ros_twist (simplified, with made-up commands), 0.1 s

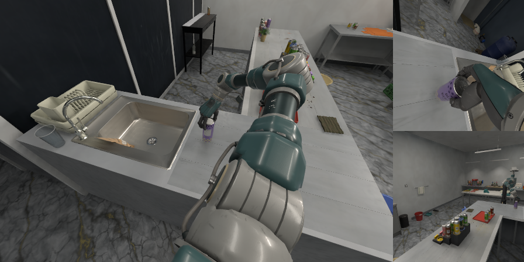R 315 -588 160, 0 -1 -100, 38 92 -1, 49, tips 14 16 124, 24 80 125, 6 80 125, -11 42 56, -22 42 51. Base. Head -60 47. Camera 94 -77 713, 34 -59 -74, -87 -50 0

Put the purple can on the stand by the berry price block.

twist: {linear: {x: -0.005, y: -0.003, z: 0.000}, angular: {x: 0.00, y: 0.00, z: 0.00}}
gripper: {position: 0.034}
thumb: {thumb_x: 0.000, thumb_y: 0.000, thumb_z: 0.000}
index: {index_x: 0.000, index_y: 0.000, index_z: 0.000}
middle: {middle_x: 0.000, middle_y: 0.000, middle_z: 0.000}
ring: {ring_x: 0.000, ring_y: 0.000, ring_z: 0.000}
little: {little_x: 0.000, little_y: 0.000, little_z: 0.000}
cmd_vel: {linear: {x: -0.076, y: -0.013}, angular: {z: 0.00}}
head: {pan: 0.00, tilt: 0.00}
